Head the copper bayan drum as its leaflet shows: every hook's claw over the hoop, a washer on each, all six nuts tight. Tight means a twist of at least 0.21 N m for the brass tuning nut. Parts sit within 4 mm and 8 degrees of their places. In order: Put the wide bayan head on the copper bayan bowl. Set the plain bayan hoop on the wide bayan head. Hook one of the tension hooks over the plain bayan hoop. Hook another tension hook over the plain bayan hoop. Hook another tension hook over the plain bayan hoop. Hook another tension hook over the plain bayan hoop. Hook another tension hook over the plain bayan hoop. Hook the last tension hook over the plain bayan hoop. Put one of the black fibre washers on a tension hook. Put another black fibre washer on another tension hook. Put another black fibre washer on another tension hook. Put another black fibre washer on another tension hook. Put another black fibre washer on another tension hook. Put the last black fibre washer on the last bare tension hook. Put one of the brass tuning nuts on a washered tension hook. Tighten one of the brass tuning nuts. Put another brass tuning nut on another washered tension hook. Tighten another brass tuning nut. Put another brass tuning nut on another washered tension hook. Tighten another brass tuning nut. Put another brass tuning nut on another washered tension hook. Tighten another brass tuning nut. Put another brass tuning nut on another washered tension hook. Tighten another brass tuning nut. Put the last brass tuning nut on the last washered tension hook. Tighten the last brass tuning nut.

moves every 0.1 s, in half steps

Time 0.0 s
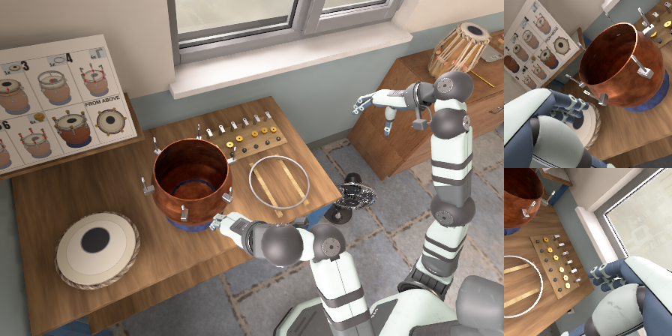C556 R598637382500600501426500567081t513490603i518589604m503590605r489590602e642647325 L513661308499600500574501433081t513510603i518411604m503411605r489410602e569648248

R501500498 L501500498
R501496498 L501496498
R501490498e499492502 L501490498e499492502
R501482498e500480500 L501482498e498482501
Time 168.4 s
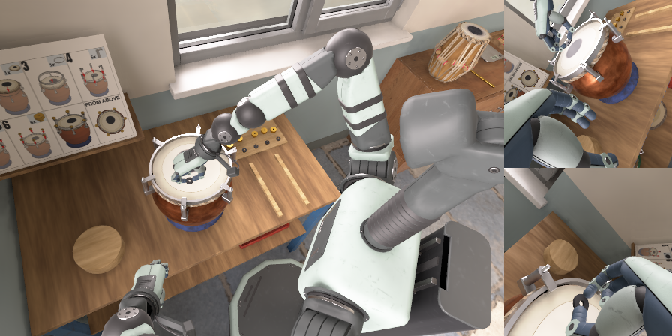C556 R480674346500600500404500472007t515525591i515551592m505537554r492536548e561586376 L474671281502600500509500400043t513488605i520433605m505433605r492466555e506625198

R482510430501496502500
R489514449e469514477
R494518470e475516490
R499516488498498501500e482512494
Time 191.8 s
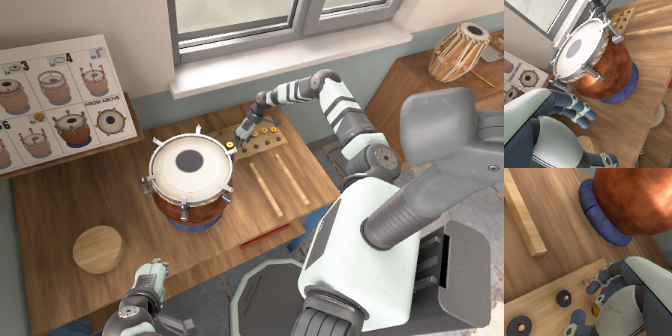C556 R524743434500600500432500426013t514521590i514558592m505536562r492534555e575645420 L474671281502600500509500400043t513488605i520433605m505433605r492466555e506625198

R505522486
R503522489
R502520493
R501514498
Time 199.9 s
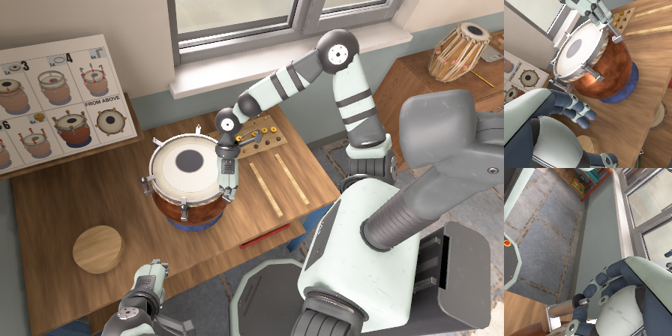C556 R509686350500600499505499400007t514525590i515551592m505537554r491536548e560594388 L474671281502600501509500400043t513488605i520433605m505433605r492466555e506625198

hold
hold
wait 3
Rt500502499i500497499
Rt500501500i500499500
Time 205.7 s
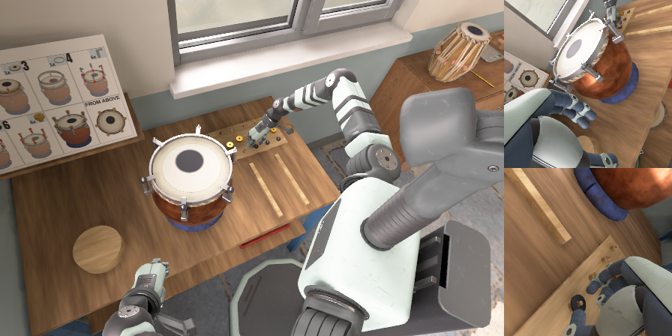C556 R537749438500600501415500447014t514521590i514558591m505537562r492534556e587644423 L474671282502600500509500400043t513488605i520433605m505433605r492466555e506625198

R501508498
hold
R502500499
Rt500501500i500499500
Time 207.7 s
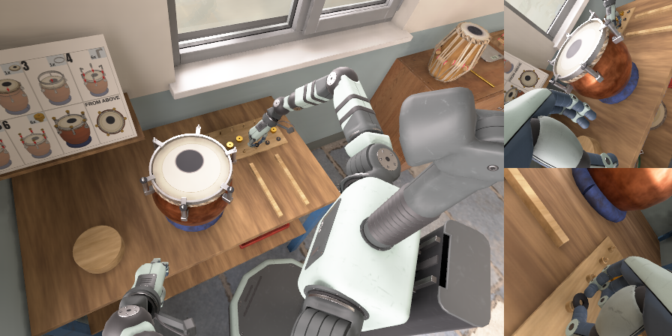C556 R537746438500600501415500447007t515525590i515552591m505537555r492534550e588643423 L474671282502600500509500400043t513488605i520433605m505433605r492466555e506625198

R494446493
R485440491e512458497
R478436487
R470424479i501495499r500501499
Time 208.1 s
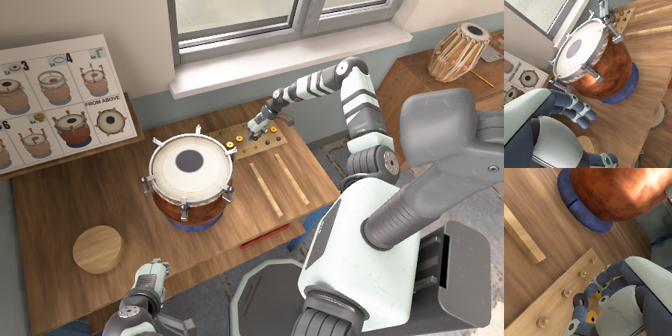C556 R534732436500600501415500447007t515525590i515552591m505538554r492535549e591633422 L474671282502600500509500400043t513488605i520433605m505433605r492466555e506625198

R460410475
R451398471
R448390468499498498500
R446386467
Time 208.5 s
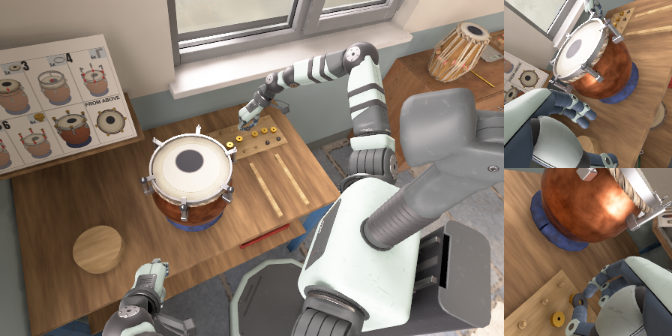C556 R522710430500600501415500447007t515525590i516551592m505538554r492536548e590618418 L474671281502600500509500400043t513488605i520433605m505433605r492466555e506625198

R446384467
R446386467e493450473
R441390466
R432398460
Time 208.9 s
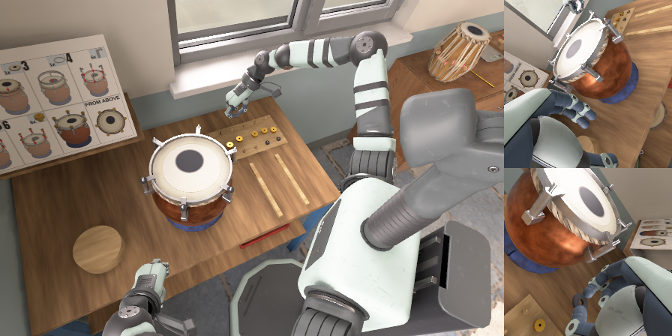C556 R509686422500600501415500447007t515525590i516551592m505538554r492536548e588606412 L474671281502600500509500400043t513488605i520433605m505433605r492466555e506625198

R420410455
R408432449
R399452444
R393474439
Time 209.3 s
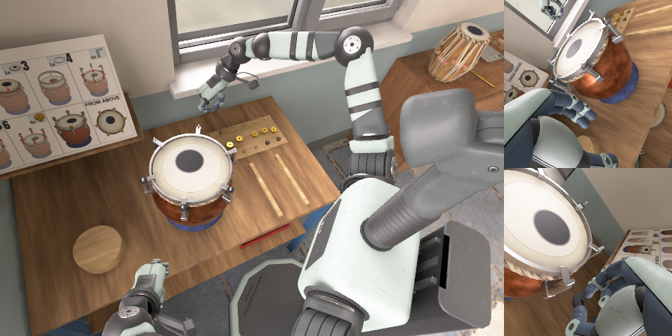C556 R488672411500600500416501446007t515525590i516551592m505538554r492536548e575602405 L474671281502600500509500400043t513488605i520433605m505433605r492466555e506625198

R391492437
R393504439
R399510444
R408510449
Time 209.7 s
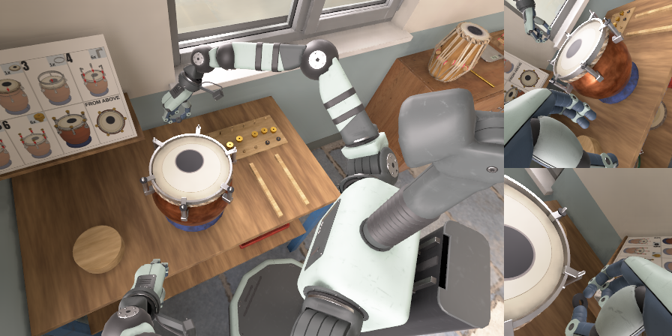C556 R465674398501600500416501446007t515525590i516551592m505538554r492536548e555607397 L474671281502600500509500400043t513488605i520433605m505433605r492466555e506625198

R420508455
R437510463
R449512472
R466516482
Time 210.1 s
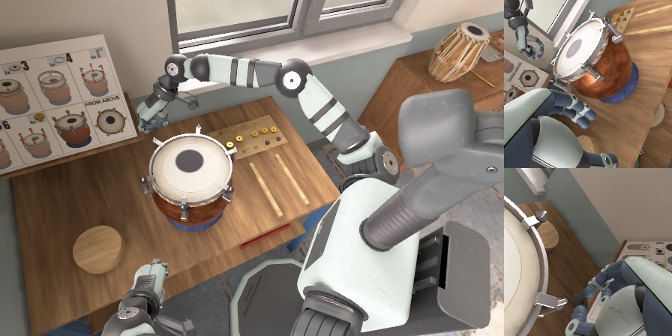C556 R450676390500600501416500446007t515525590i516551592m505538554r492536548e542616389 L474671281502600500509500400043t513488605i520433605m505433605r492466555e506625198

R483520490
R495514497
R502506499
hold
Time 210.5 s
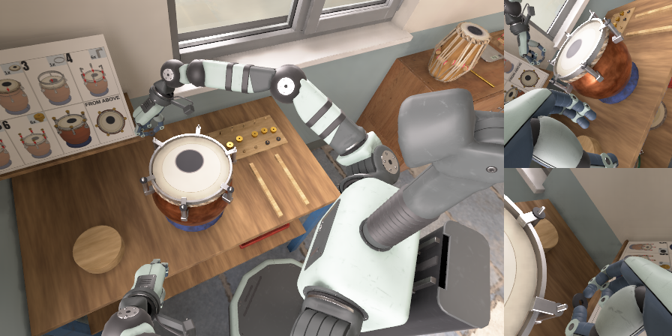C556 R449679389500600501416500446007t515525590i516551592m505538554r492536548e539619388 L474671281502600500509500400043t513488605i520433605m505433605r492466555e506625198

R504498501
hold
R506500500
R512502499
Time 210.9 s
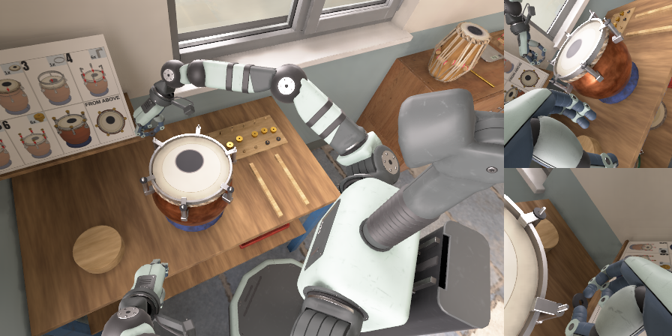C556 R449679389500600501416500446007t515525590i516551592m505538554r492536548e539619388 L474671281502600500509500400043t513488605i520433605m505433605r492466555e506625198

R515502500
R513506501
R512508499
R510508499
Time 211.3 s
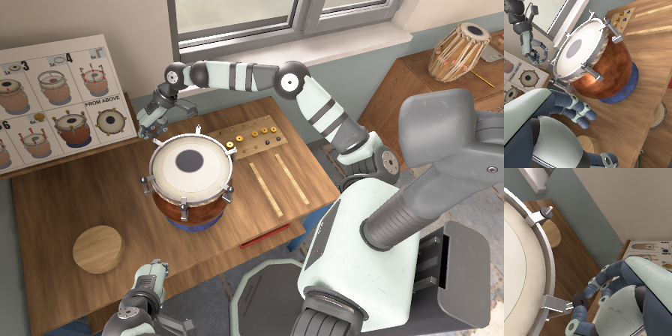C556 R451681389500600501416500446007t515525590i516551592m505538554r492536548e541617389 L474671281502600500509500400043t513488605i520433605m505433605r492466555e506625198

R508508500i500495497
R502508501
R499506502
R496504501
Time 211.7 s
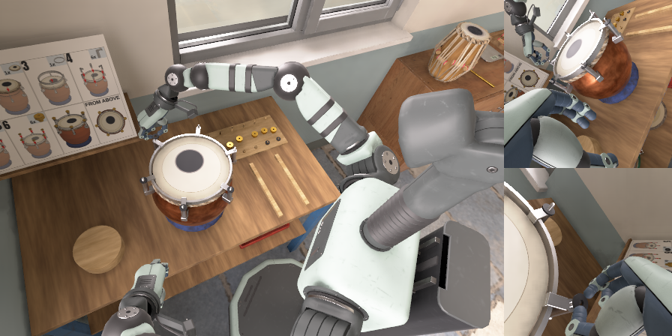C556 R451682389500600501416500446007t515525590i515551592m505538554r492536548e541618390 L474671281502600500509500400043t513488605i520433605m505433605r492466555e506625198

R498504501
R500504500
hold
R500500500
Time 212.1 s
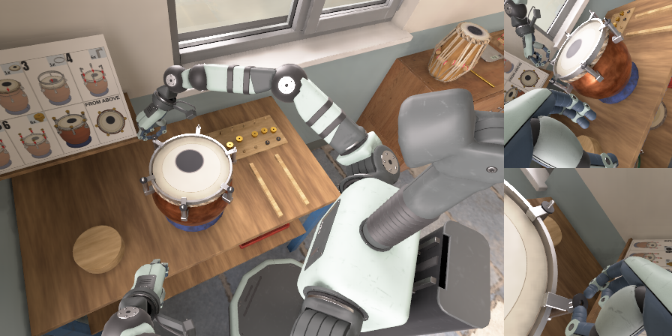C556 R450683389500600501416500446007t515525591i515551592m505538554r492536548e540619389 L474671281502600500509500400043t513488605i520433605m505433605r492466555e506625198

R500502500
R504506499
R504508501
R502496501
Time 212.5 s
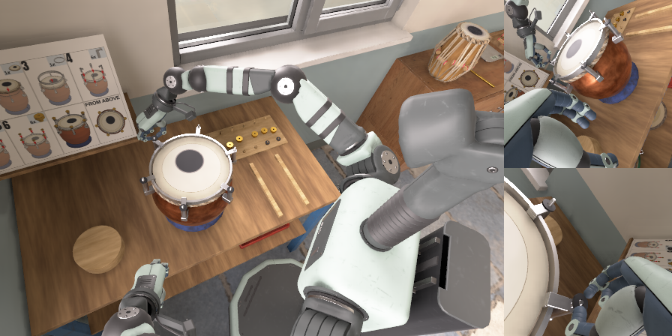C556 R450684389500600501416500446007t515525591i515551592m505538554r492536548e539620389 L474671281502600500509500400043t513488605i520433605m505433605r492466555e506625198

hold
hold
hold
hold
R504500501
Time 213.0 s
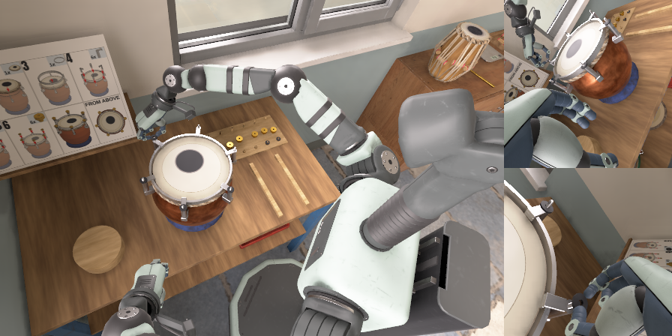C556 R450683389500600501416500446007t515525591i515551592m505538554r492536548e539620389 L474671281502600500509500400043t513488605i520433605m505433605r492466555e506625198

Rt499502499i501497498
R504496501m500499501r500500501
R506492500m500499502
Rr500499502
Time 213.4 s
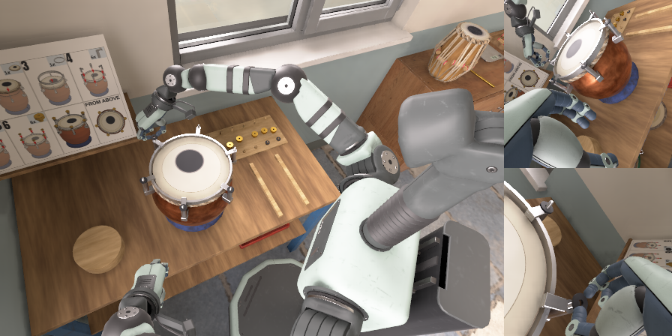C556 R450683389500600501416500446007t514525591i515551591m505537555r492536549e540619389 L474671281502600500509500400043t513488605i520433605m505433605r492466555e506625198

R506496500
R506500500
R504502501
R504504499
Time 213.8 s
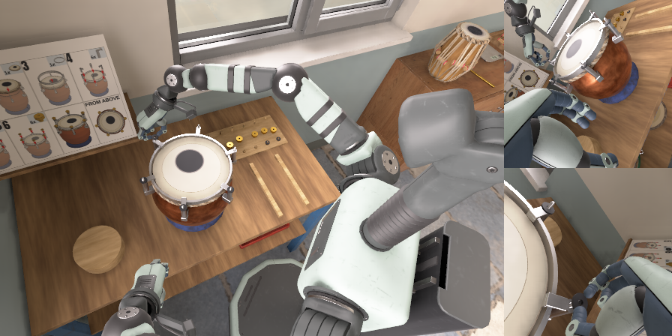C556 R450683389500600501416500446007t514525591i515551591m505537556r492535550e540619389 L474671281502600500509500400043t513488605i520433605m505433605r492466555e506625198

R504504499
R504504499
R504498501
hold
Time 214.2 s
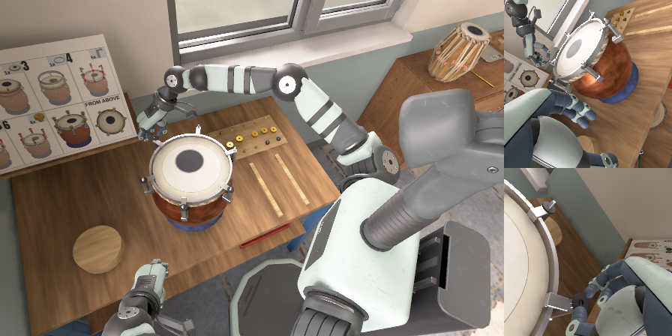C556 R450683389500600501416500446007t514525591i515551591m505537556r492535550e540619389 L474671281502600500509500400043t513488605i520433605m505433605r492466555e506625198

hold
hold
hold
hold
R502496499
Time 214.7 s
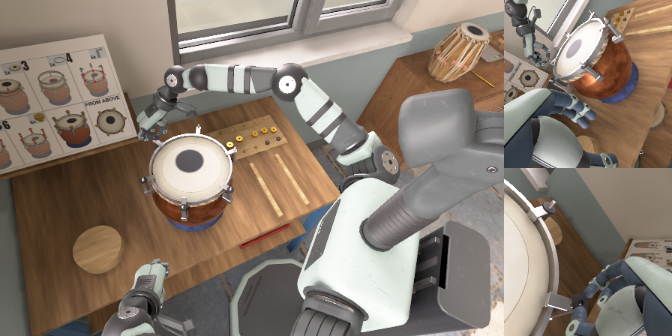C556 R450683389500600501416500446007t514525591i515551591m505537556r492535550e540619389 L474671281502600500509500400043t513488605i520433605m505433605r492466555e506625198

R502494499i500498500m500500501
R502494499
R502494499
hold
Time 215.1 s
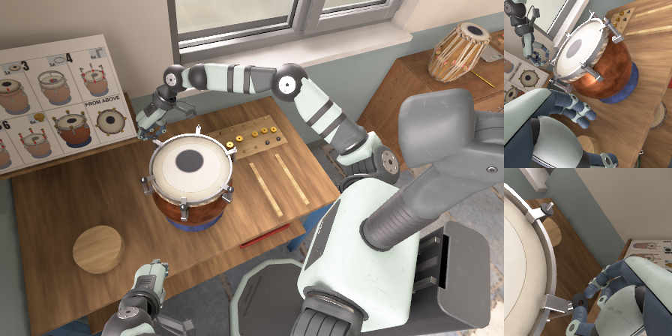C556 R450682389500600501416500446007t514525591i515551592m505537557r492535550e540619389 L474671281502600500509500400043t513488605i520433605m505433605r492466555e506625198

R504500501
R504504501
R504506501
R504506501
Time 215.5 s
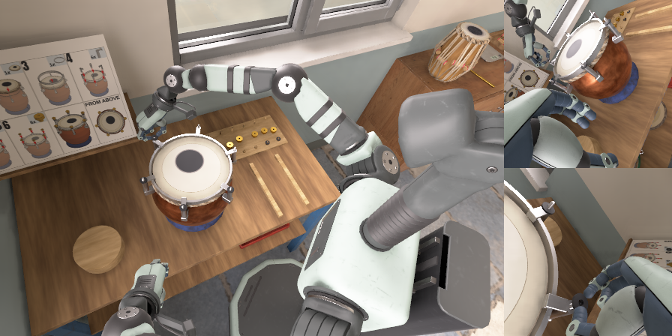C556 R450683389500600501416500446007t514525591i515551592m505537557r492535550e540619389 L474671281502600500509500400043t513488605i520433605m505433605r492466555e506625198

R504504501
R504506501
R504510501
R502512501t501502499
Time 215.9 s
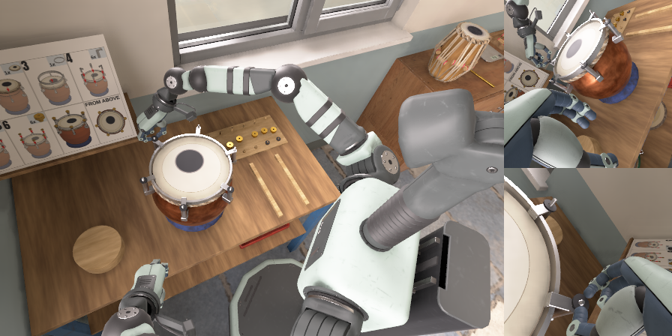C556 R450685389500600501416500446007t514525590i515552592m505537557r492535550e540620389 L474671281502600500509500400043t513488605i520433605m505433605r492466555e506625198

R504512499i501496498m500500499
R504508499t501503499
hold
Ri500496498
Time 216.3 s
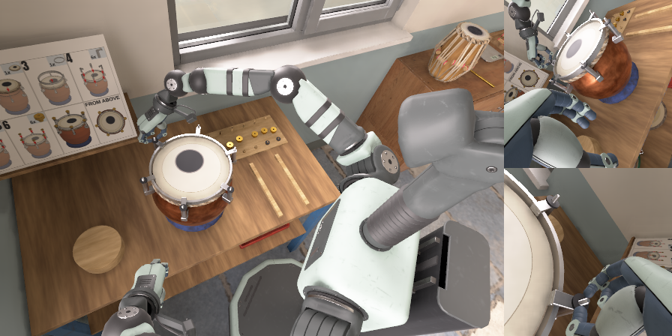C556 R450687389500600501416500446007t514525590i515551592m505537556r492535550e539621389 L474671281502600500509500400043t513488605i520433605m505433605r492466555e506625198

hold
hold
hold
hold
R506498500
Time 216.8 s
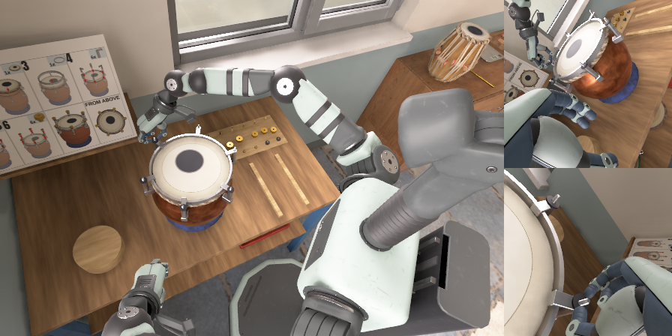C556 R450687389500600501416500446007t514525591i515551592m505537556r492535550e539621389 L474671281502600500509500400043t513488605i520433605m505433605r492466555e506625198

hold
Rr500500499
Rt501504499i501495498m500501499r500501499
hold
R506500500i501496498
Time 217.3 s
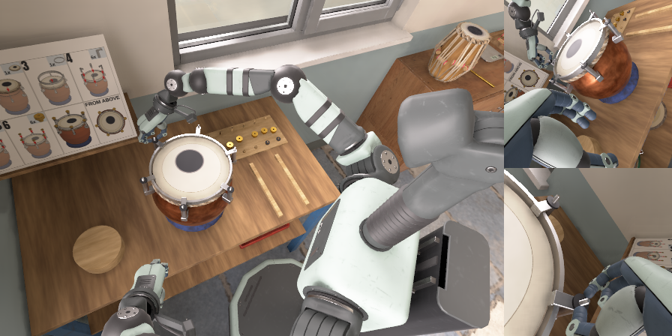C556 R450686389500600501416500446007t514525591i515552592m505537556r492535549e539620390 L474671281502600500509500400043t513488605i520433605m505433605r492466555e506625198

Rt500501499i500498499m500499500
Rt500499500i500500499m500499501r500499501
Ri500501500
Rt500498500
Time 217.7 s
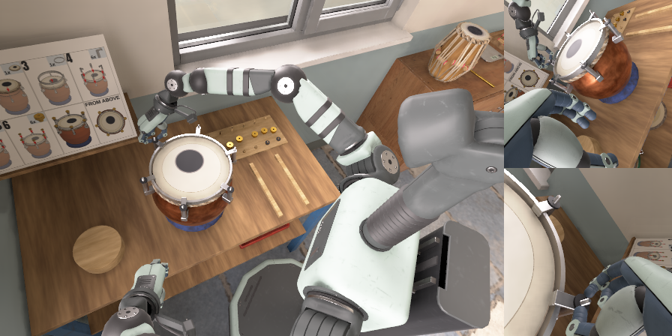C556 R451687389500600501416500446007t514525590i515553592m505537556r492535550e540620390 L474671281502600500509500400043t513488605i520433605m505433605r492466555e506625198

Rt500498500i500501500
Rt500497500i500503500
R502498501t500498500
Rt500499500m500500502r500500502
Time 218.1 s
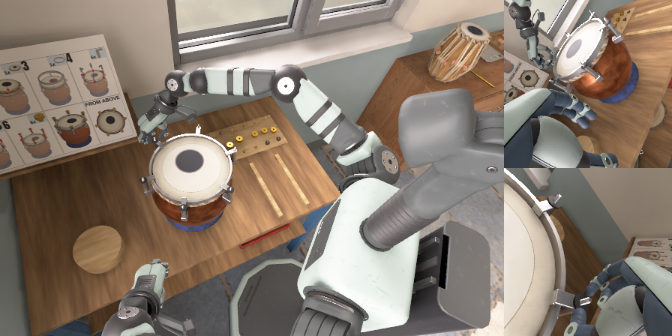C556 R451687389500600501416500446011t514522590i515555592m505537556r492535550e540620390 L474671281502600500509500400043t513488605i520433605m505433605r492466555e506625198

Rm500500504r500499503
R504496499m500500505r500499504
R504480501
R504460501t500499500i499502499r500500502
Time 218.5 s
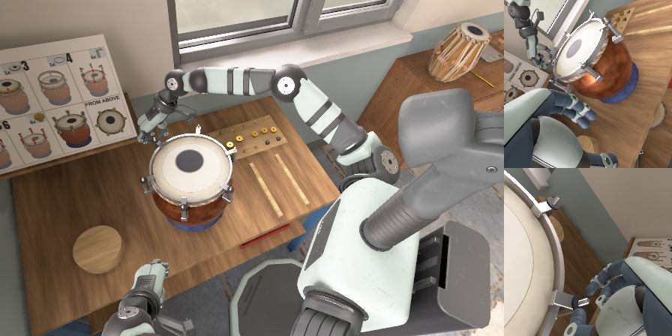C556 R451685389500600501416500446011t514522590i515556592m505536561r492533554e540620389 L474671281502600500509500400043t513488605i520433605m505433605r492466555e506625198

R512438505m500500501
R524426512r500500501
R560444532i500501500
R597472553
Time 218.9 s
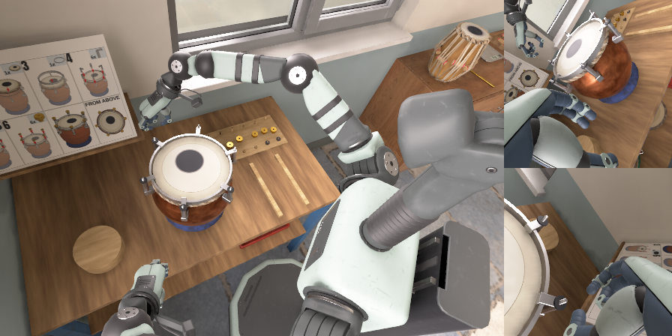C556 R456672392500600501416500446013t514521590i514558591m505536562r492534555e546611391 L474671281502600501509500400043t513488605i520433605m505433605r492466555e506625198

R615488567
R619492568
R618494566
R616496565
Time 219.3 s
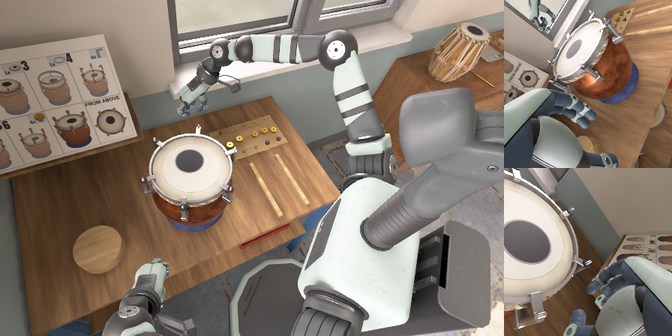C556 R481670407499600500415499447013t514521590i514558591m505536562r492534555e568601401 L474671281502600500509500400043t513488605i520433605m505433605r492466555e506625198

R616504565
R614516565e584500528
R612534564
R606552559
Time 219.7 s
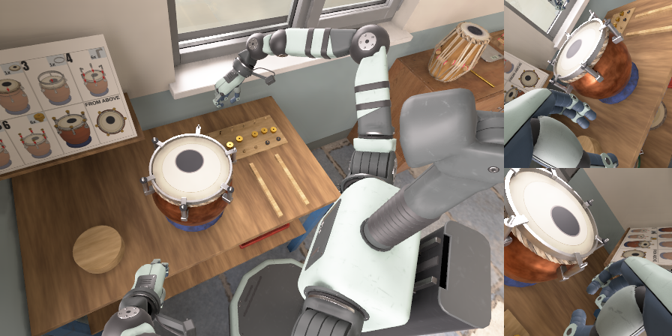C556 R506674421499600500415499447013t514521590i514558591m505536562r492534555e587600407 L474671281502600500509500400043t513488605i520433605m505433605r492466555e506625198

R597570553
R585584548
R576596544
R570602540
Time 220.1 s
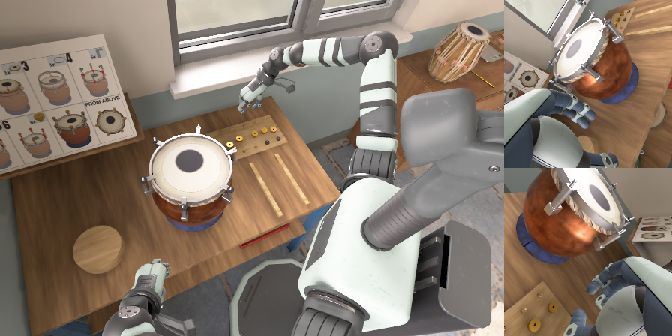C556 R525692432500600500416500447013t514521590i514558591m505536562r492534555e595607413 L474671281502600500509500400043t513488605i520433605m505433605r492466555e506625198

R570606538500500500500
R568606538
R565604537500500500500
R563600535
